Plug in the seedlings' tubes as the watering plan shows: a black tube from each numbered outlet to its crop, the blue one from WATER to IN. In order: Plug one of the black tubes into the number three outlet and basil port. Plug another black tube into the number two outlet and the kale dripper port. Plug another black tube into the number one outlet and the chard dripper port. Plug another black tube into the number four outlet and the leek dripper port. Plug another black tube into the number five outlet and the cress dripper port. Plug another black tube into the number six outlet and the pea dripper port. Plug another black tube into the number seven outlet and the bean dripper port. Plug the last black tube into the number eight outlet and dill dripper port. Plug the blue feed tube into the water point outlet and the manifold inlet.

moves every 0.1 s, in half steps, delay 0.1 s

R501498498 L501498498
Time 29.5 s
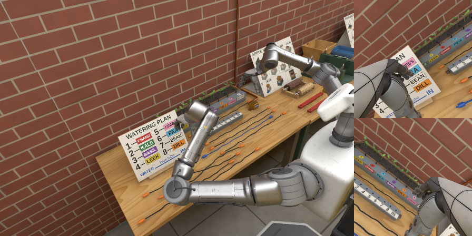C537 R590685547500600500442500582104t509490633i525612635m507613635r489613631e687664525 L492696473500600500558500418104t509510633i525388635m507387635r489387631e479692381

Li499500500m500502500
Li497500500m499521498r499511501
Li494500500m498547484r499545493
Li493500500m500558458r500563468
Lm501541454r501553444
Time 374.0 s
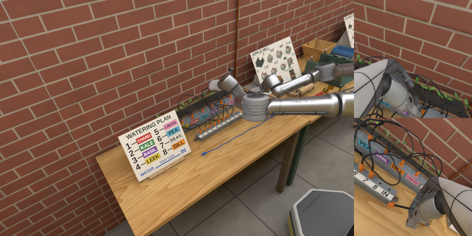C537 R604727565500600500446500584000t518543623i519558624m507549568r489546560e708677555 L547690569535568564590494457011t517469622i518429624m507453580r489456571e565642437

Rt503525487
Rt503525487
Rt503525487
Rt503525487
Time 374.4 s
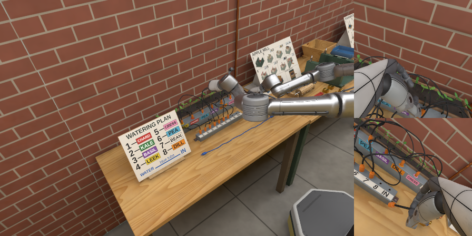C537 R604727565500600500446500584000t518543623i519558624m507549568r489546560e708677555 L548690569535568564590494458011t517469622i518429624m507453580r489456571e565642437

Rt503525487
Rt503525487
Rt503525487
Rt503525487 Lt500501500i499500500
Rt503525487 L508498493500500503500t499504500i499496500
Rt503525487 L512500484501502506500t499505500
Rt503525487 L520504467501504508500
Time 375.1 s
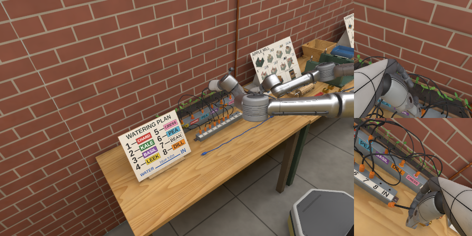C537 R604727565500600500446500584000t518543623i519558624m507549568r489546560e708677555 L548690568534569564590495458013t516470622i518429624m507453580r489456571e565642437

Rt503525487 L529506452503506512500
Rt503525487 L541514436504506518500
Rt503525487 L550522425506508522500
Rt503525487 L554532423506510522500e502540431
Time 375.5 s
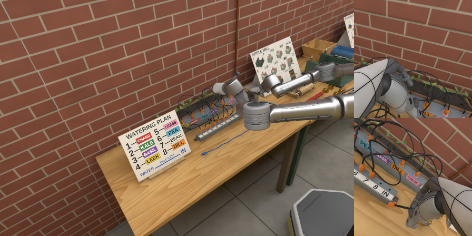C537 R604727564500600500446500584000t518543623i519558624m507549568r489546560e708677555 L554693557528571564589506454018t516474622i517425624m507453580r489456571e564648422

Rt503525487 L556544430504510518500e506542439
Rt503525487 L555560441503508515500e510554450
Rt503525487 L555572451503506512500
Rt503525487 L556580462504506511500
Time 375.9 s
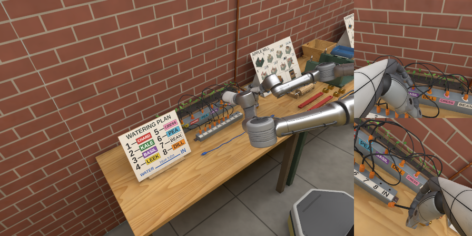C537 R604727564499600500446500584000t518543623i519558624m507549568r489546560e708677555 L564702544522573565585519450018t516474622i517425624m507453580r489456571e565655412

Rt503525487 L557584471503506510500
Rt503525487 L558586484501504508500e524580498
Rt503525487 L561582499502504507500e526578512
Rt503525487 L562574517502504507500e529578527
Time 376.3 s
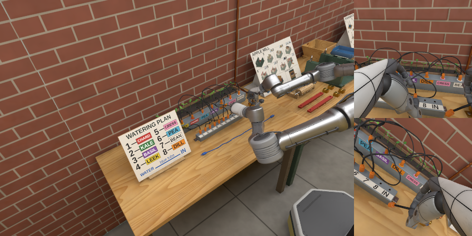C537 R604727564500600500446500584000t518543623i519558624m507549568r489546560e708677555 L577722538518573565581527448018t516474622i517425624m507453580r489456571e571676408

Rt503525487 L559566532502502507500e531574539
Rt503525487 L552552537501502506500
Rt503525487 L542538534
Rt503525487 L529522527500500503500
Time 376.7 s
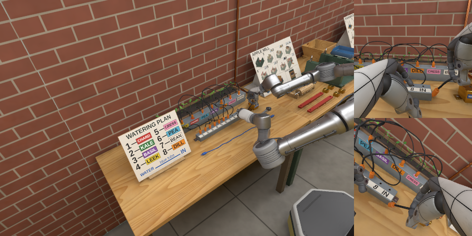C537 R604727565500600500446500584000t518543623i519558624m507549568r489546560e708677555 L587734543516573566579531447018t516474622i517425624m507453580r489456571e576686414

Rt503525487 L518510519
Rt503525487 L510504510
Rt503525487 L505500504
Rt503525487
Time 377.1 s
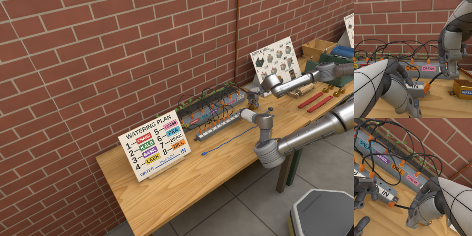C537 R604727565500600500446500584000t518543623i519558624m507549568r489546560e707677555 L591738548515573566578532447018t516474622i517425624m507453580r489456571e579691419

Rt503525487
Rt503525487
Rt503525487
Rt503525487
Rt503525487 L504496501
Rt503525487
Rt503525487
Rt503525487
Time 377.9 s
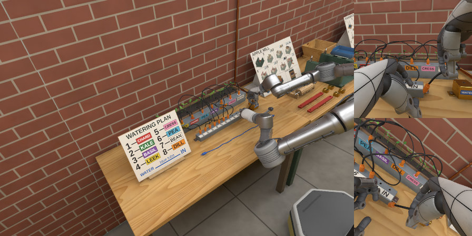C537 R604727565500600500446500584000t518543623i519558624m507549568r489546560e707677555 L591738548515573566578532447018t516474622i517425624m507453580r489456571e579692419

Rt503525487
Rt503525487 L503498502
Rt503525487 L504500508
Rt503525487 L505502514
Rt503525487 L506506522
Rt503525487 L507510530
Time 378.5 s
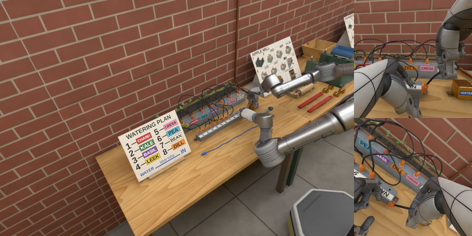C537 R604727565500600500446500584000t518543623i519558624m507549568r489546560e707677555 L591739551515573566578532447018t516474622i517425624m507453580r489456571e580693422

Rt503525487 L510510533500502500500e508508536
Rt503525487 L509508532e508506536
Rt503525487 L509504527e509508532
Rt503525487 L509502522e508506526
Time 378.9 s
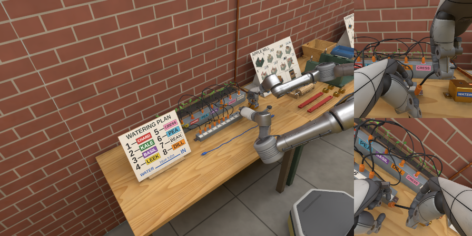C537 R604727565500600500446500584000t518543623i519558624m507549568r489546560e707677555 L593741558516573566578531446018t516474622i517425624m507453580r489456571e582695429

Rt503525487 L508502516
Rt503525487 L506500512
Rt503525487 L504498508
Rt503525487 L504496505
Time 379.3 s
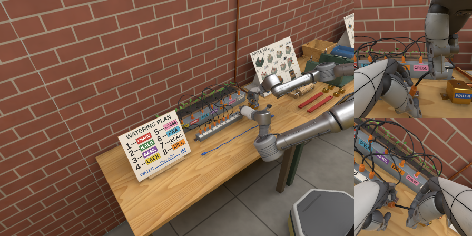C537 R604727565500600500446500584000t518543623i519558624m507549568r489546560e707677555 L594742561516573566578531446018t516474622i517425624m507453580r489456571e583695432

Rt503525487 L503498502
Rt503525487
Rt503525487
Rt503525487 Lt500498500i500502500
Rt503525487 Lt501495500i501505500
Rt503525487
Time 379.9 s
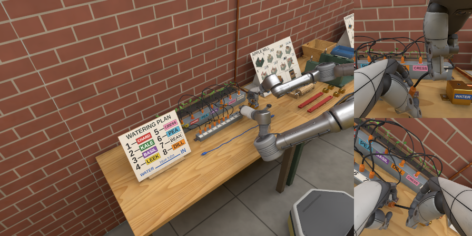C537 R604727565500600500446500584000t518543623i519558624m507549568r489546560e707677555 L594742562516573566578531446017t516473622i517426624m507453580r489456571e583696432

Rt503525487 Lt501495500i501505500
Rt503525487 Lt501496500i500505500
Rt503525487 Lt501496500i500505500
Rt503525487 Lt501496500i500505500
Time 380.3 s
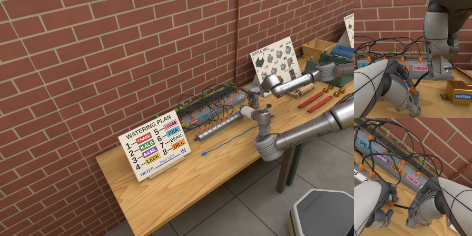C537 R604727565500600500446500584000t518543623i519558624m507549568r489546560e707677555 L594742562516573566578531446007t517466622i518433624m507453580r489456571e583696432

Rt503525487 Lt501496500i501505500
Rt503525487 Lt501496500i501505500
Rt503525487 Lt500496499i501505498
Rt503525487 Lt501488496i502513493m500500497r500500497
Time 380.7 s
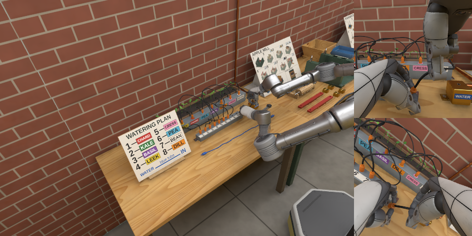C537 R604727565500600500446500584000t518543623i519558624m507549568r489546560e707677555 L594742562516573566578531446003t517464622i519436625m507453580r489456571e583696432

Rt503525487 Lt502480491i504520487
Rt503525487 Lt502478490i504521487m500500496r500500497
Rt503525487 Lt502478491m500500497r500500497
Rt503525487 Lt502478491i504520489m500500497r500500497
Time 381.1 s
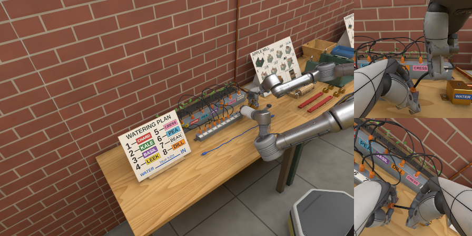C537 R604727565500600500446500584000t518543623i519558624m507549568r489546560e707677555 L594742562516573566578531446000t518462621i519438623m507453576r489456567e583696432

Rt503525487 Lt502481493i503518491m500500497r500500497
Rt503525487 Lt501487496i502513494m500500497r500499497
Rt503525487 Lt501492498i501508497r500500498
Rt503525487 Lt500498499i500503499m500500501r500500501
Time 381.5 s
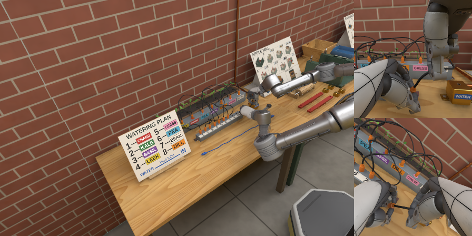C537 R604727565500600500446500584000t518543623i519558624m507549568r489546560e707677555 L594742562516573566578531446001t518462622i519437623m507453572r489456564e583696432

Rt503525487 Lt500500499i500500499m500500502
Rt503525487 Lt500500499i500500499
Rt503525487 Lt500500499i500500499r500500501
Rt503525487 Li500500499
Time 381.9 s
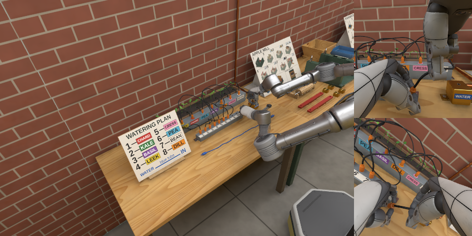C537 R604727565500600500446500584000t518543623i519558624m507549568r489546560e707677555 L594742562516573566578531446003t517464621i519436623m507453574r489456565e583696432

Rt503525487 Lt500503500i500497500
Rt503525487 Li500497500
Rt503525487
Rt503525487 Li500498500m500500503r500500502
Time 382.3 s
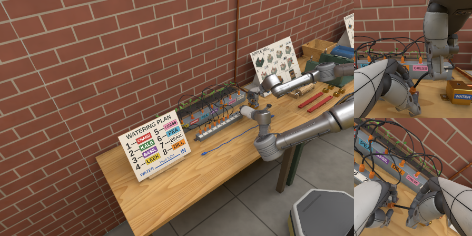C537 R604727565500600500446500584000t518543623i519558624m507549568r489546560e707677555 L594742562516573566578531446007t517467621i519433623m507453574r489456566e583696432

Rt503525487 Li499499500m500500504r500500504
Rt503525487 Lt500501501m500500505r500500504
Rt503525487 L501496498r500500503
Rt503525487 Li500499501
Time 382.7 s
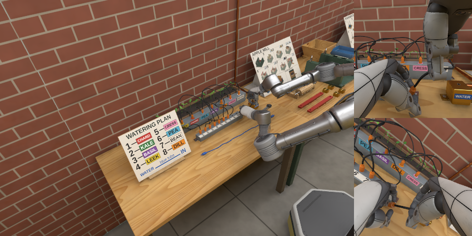C537 R604727565500600500446500584000t518543623i519558624m507549568r489546560e707677555 L594742562516573566578531446009t517467622i518432623m507454579r489456570e583696432

Rt503525487 L501496496
Rt503525487 Lt500498500i500502500r500500501
Rt503525487 L501498498t501495500i500506500
Rt503525487
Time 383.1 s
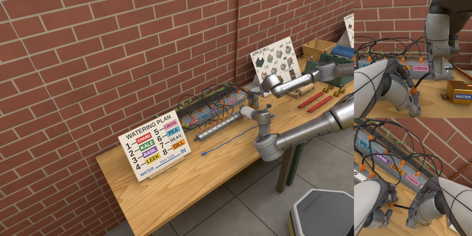C537 R604727565500600500446500584000t518543623i519558624m507549568r489546560e707677555 L593741561516573566578531446008t517467622i518432624m507453580r489456571e583695431

Rt503525487 Lt501495500i501505500
Rt503525487 Lt500499500i500502499
Rt503525487 Lt501491497i502510495m500500499r500500498
Rt503525487 Lt502483493i504518490m500500497r500500497
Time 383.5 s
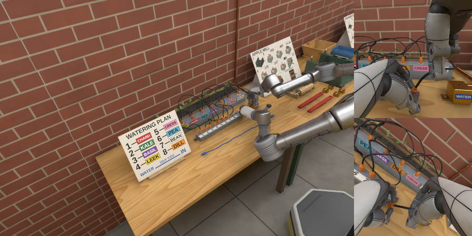C537 R604727565500600500446500584000t518543623i519558624m507549568r489546560e707677555 L593741561516573566578531446002t517463622i519436624m507453579r489456571e583695431

Rt503525487 Lt502477490i504522487m500500496r500500497
Rt503525487 Lt502478490i501521487r500500497
Rt503525488 Lt502478491i496521487m500500497r500500497
Rt503525488 Lt503478491m500500497r500500497
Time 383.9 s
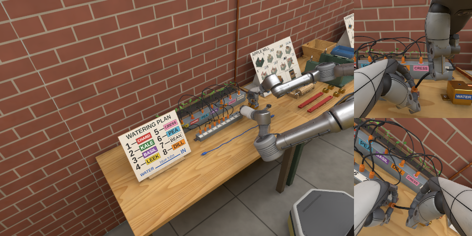C537 R604727565500600500446500584000t518543623i519558624m507549568r489546560e707677555 L593741561516573566578531446000t518462622i521437623m507453576r489456567e583695431

Rt503525487 Lt503478490m500500497r500500497
Rt503525487 Lt503478490i503521487m500500497r500499497
Rt503524488i505477485 Lt503478490m500500497r500499497
Rt501514493i503487491m500499503r500499503 Lt503478490m500500497r500499497
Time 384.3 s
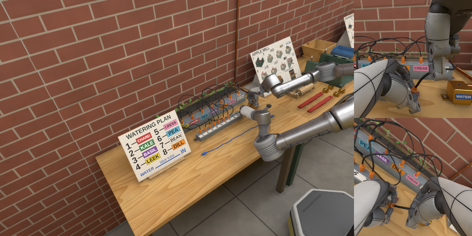C537 R604727565500600500446500584000t518543623i519558624m507549568r489546560e707677555 L593741561516573566578531446000t518462622i520437623m507453571r489455563e583695431

Rt499496498i500504497m500496506r500498508 Lt503478490m500499497r500499498
Rt497485500i498516500m500499508 Lt503478490r500499498
Rt497483501i498517501m500500505r500499506
Rt498486501i498514501m500500503r500499505 L503498500
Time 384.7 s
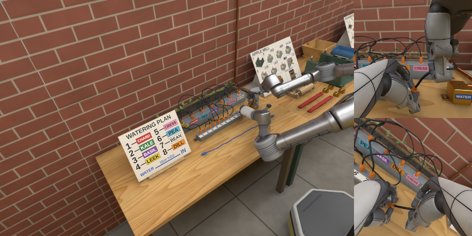C537 R604727565500600500446500584012t516531622i518571624m507547575r489544568e707677555 L593741561516573566578531446001t518462622i520437623m507452568r489454560e583695431

Rt499495500i499504500m500500505
hold
R503496500t500501500i500499500
R503492500i500499500
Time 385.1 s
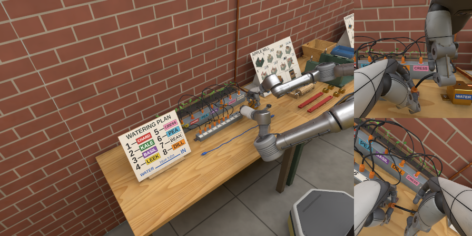C537 R604727565500600500446500584019t516526622i517576624m507547580r489543571e707677555 L593741561516573566578531446001t518462622i520437623m507452568r489454560e583695432

R503484500
R507472500
R515464504
R530460507
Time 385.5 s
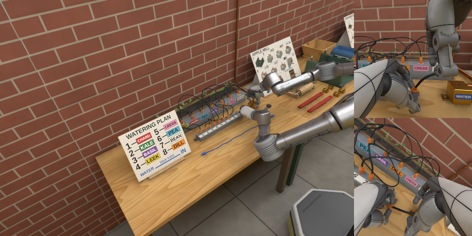C537 R605722565499600500446500584018t516526622i517575624m507547580r489543571e708675557 L593741561516573566578531446001t518462622i520437623m507452568r489454560e583695432

R547458511
R568464514
R585474517e571496539
R599484518e585500540
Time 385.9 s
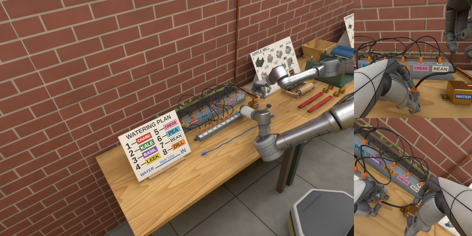C537 R615715567499600500446499584018t516526622i517575624m507547580r489543571e716675562 L593741561516573566578531446001t518462622i520437623m507452568r489454560e583695432

R608492517e596506535
R609496515e597506528
R605496514e593502523
R590498513
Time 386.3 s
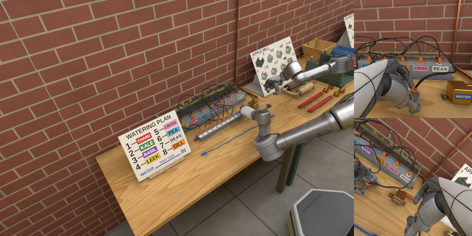C537 R637713571498600501446499584018t516526622i517575624m507547580r489543571e736675570 L593741561516573566578531446001t518462622i520437623m507452568r489454560e583695431

R573498510
R552498507
R535498504
R517498501
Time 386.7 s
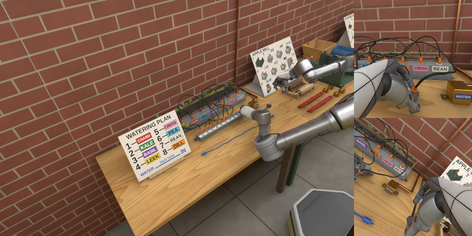C537 R652713573499600500446499584018t516526622i517575624m507547580r489543571e753676572 L594741561516573566578532446001t518462622i520437623m507452568r489454560e583696431

hold
hold
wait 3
R503498500
R504498501
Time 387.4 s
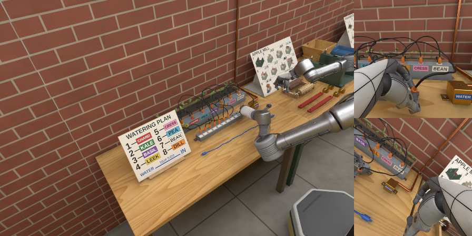C537 R652713573499600500446500584018t516526622i517575624m507547580r489543571e753676572 L594741561516573566578532446001t518462622i520437623m507452568r489454560e583696432

hold
hold
hold
L503498500500496500500t505477490i503521488m500499499r500499500
L502496501501494498500
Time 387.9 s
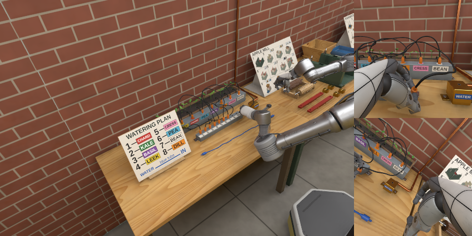C537 R653713574499600500446500584018t516526622i517575624m507547580r489543571e753676572 L593741561516573566578532446001t518462622i520437623m507452568r489454560e583696432

L502496501502492497500
L500496503502488497500
L502496504502482497500
L501496506504478495500e519518522
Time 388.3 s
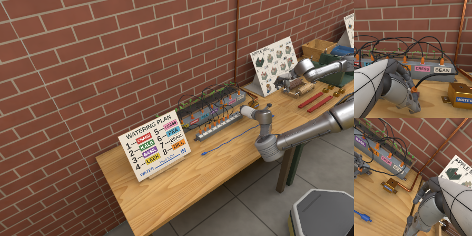C537 R653713574499600500446500584018t516526622i517575624m507547580r489543571e753676572 L593741562512572568583530453001t518462622i520437623m507451567r489453560e585699433

L502496507505474494500
L500494507503470492500
L501494508504468491500
L502494511506464492500e540528540
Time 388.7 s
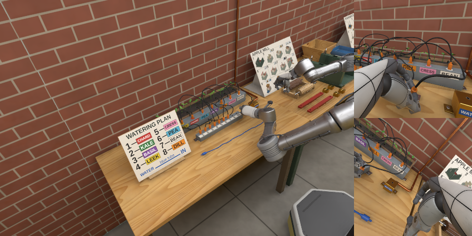C537 R653713574499600500446500584018t516526622i517575624m507547580r489543571e753676572 L593740564503570572592526471001t518462622i520437623m507451567r489453560e591704438

L502494511506462492500
L500492513504462491500
R501500498 L500494513504464491500
L500492513506464492500
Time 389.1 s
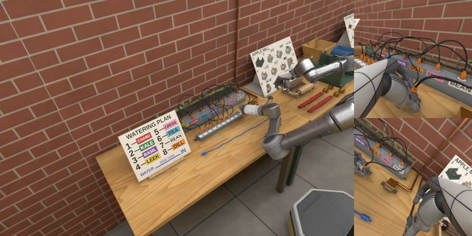C537 R653713574499600500446500584018t516526622i517575624m507547580r489543571e753676572 L592739567488567573598520498001t518462622i520437623m507451567r489453560e600709446

L500494510506462492500e546514555
L498494509504462491500t506477489
L496490505506462489500t506477489
L491486498507462490500t506477489
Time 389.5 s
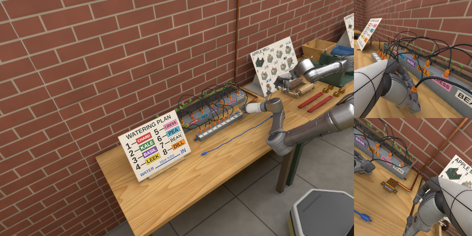C537 R653713574499600500446500584018t516526622i517575624m507547580r489543571e753676572 L590738569473566571596513524001t518462622i520437623m507451567r489453560e609712456

L484486491506462492500t506477490
L480484487504462491500t506477490
L474484485504464491500t506477490e541504536
L468486483504464491500t506477489
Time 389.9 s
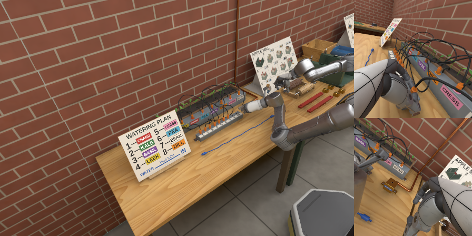C537 R653713574499600500446500584018t516526622i517575624m507547580r489543571e753676572 L586735567459565564586504550001t518462622i520437623m507451567r489453560e617713463

L465492481504468491500t506477489
L462494484505470494500t506477489
L464496485504474495500t506477490
L467498487504478495500t506477490
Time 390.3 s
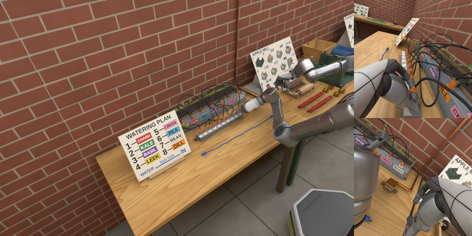C537 R653713574499600500446500584018t516526622i517575624m507547580r489543571e753676572 L579734564451566557574498567001t518462622i520437624m507451567r489453560e620713467

L472502494502484497500t506477490
L477504500502488497500t506477489
L483506502501492498500t506477489
L489508502501494498500t507477489
